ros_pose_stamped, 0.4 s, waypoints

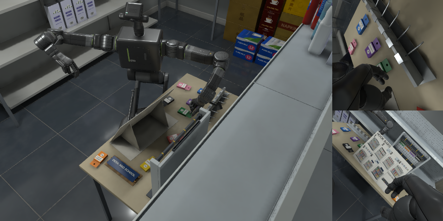R 409 -316 346, 2 8 -100, 27 96 8, 30, tips 15 37 124, 21 83 125, 0 83 126, -9 33 67, -19 34 61. L 410 393 107, 34 -49 -80, 90 -8 43, 21, tips 19 -56 117, 21 -94 125, 4 -89 126, -9 -33 67, -20 -34 60. Base. Camera 1526 402 1279, -69 -10 -71, -15 99 0
right_pose: {position: {x: 0.4086, y: -0.3158, z: 0.3457}, orientation: {x: 0.139, y: 0.989, z: 0.040, w: 0.005}}
right_gripper: {position: 0.0304}
right_thumb: {thumb_x: 0.0153, thumb_y: 0.0372, thumb_z: 0.1243}
right_index: {index_x: 0.0212, index_y: 0.0827, index_z: 0.1254}
right_middle: {middle_x: -0.0001, middle_y: 0.0826, middle_z: 0.1260}
right_ring: {ring_x: -0.0087, ring_y: 0.0326, ring_z: 0.0672}
right_little: {little_x: -0.0193, little_y: 0.0342, little_z: 0.0606}
left_pose: {position: {x: 0.4103, y: 0.3931, z: 0.1071}, orientation: {x: 0.735, y: 0.600, z: -0.027, w: 0.314}}
left_gripper: {position: 0.0206}
left_thumb: {thumb_x: 0.0186, thumb_y: -0.0561, thumb_z: 0.1173}
left_index: {index_x: 0.0207, index_y: -0.0941, index_z: 0.1252}
left_middle: {middle_x: 0.0040, middle_y: -0.0893, middle_z: 0.1258}
left_ring: {ring_x: -0.0092, ring_y: -0.0325, ring_z: 0.0671}
left_little: {little_x: -0.0199, little_y: -0.0340, little_z: 0.0601}
base: {forward: 0.0000, left: 0.0000, turn_left: 0.000}

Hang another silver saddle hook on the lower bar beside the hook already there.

right_pose: {position: {x: 0.4087, y: -0.3157, z: 0.3456}, orientation: {x: 0.139, y: 0.989, z: 0.040, w: 0.005}}
right_thumb: {thumb_x: 0.0151, thumb_y: 0.0377, thumb_z: 0.1244}
right_index: {index_x: 0.0219, index_y: 0.0826, index_z: 0.1254}
right_middle: {middle_x: -0.0001, middle_y: 0.0827, middle_z: 0.1261}
right_ring: {ring_x: -0.0089, ring_y: 0.0323, ring_z: 0.0679}
right_little: {little_x: -0.0186, little_y: 0.0343, little_z: 0.0604}
left_pose: {position: {x: 0.3958, y: 0.4286, z: 0.0994}, orientation: {x: 0.568, y: 0.745, z: -0.081, w: 0.341}}
left_gripper: {position: 0.0204}
left_thumb: {thumb_x: 0.0185, thumb_y: -0.0560, thumb_z: 0.1173}
left_index: {index_x: 0.0211, index_y: -0.0942, index_z: 0.1252}
left_ring: {ring_x: -0.0093, ring_y: -0.0324, ring_z: 0.0669}
left_little: {little_x: -0.0194, little_y: -0.0340, little_z: 0.0602}
base: {forward: 0.0000, left: 0.0001, turn_left: -0.001}
